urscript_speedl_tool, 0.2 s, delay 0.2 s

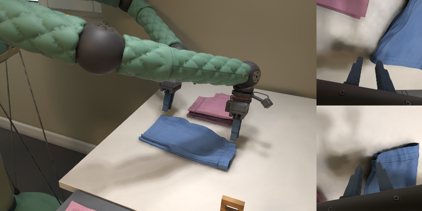R 258 577 860, -12 96 -26, -40 -28 -87, 28. L 35 579 1064, -18 97 -15, -39 -22 -89, 27. Base. Camera 622, 0 47 88, 100 0 0

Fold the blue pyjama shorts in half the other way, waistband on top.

speedl(in_tool([-0.001, 0.008, -0.015, 0.08, 0.02, 0.00]), a=5) # right
rq_move(191) # right
speedl(in_tool([-0.001, 0.006, -0.018, 0.06, 0.02, 0.01]), a=5) # left
rq_move(192) # left
set_base([0.000, 0.000, 0.00])
